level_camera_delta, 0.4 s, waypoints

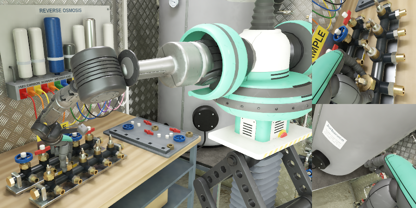R 449 110 1271, 0 100 -1, -13 1 99, 96, tips 15 -12 123, 21 106 124, 4 106 125, -13 107 122, -28 104 102. L -296 513 859, -1 100 0, 0 0 -100, 14, tips 15 -27 124, 15 -68 125, 7 -45 63, -10 -43 56, -22 -42 51. Base. Camera 597, 0 32 95, 100 -1 0

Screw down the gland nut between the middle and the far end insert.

R500500501 L503501502500607499486t502480494i503519494m500500500r500500500l501500500 B500500500
